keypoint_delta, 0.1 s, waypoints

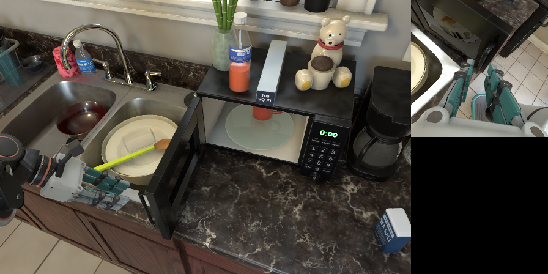R -252 618 393, 68 73 10, 15 0 -99, 30. Camera 1742, -5 74 67, 100 7 0

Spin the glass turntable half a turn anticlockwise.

R495486511499501498497502498
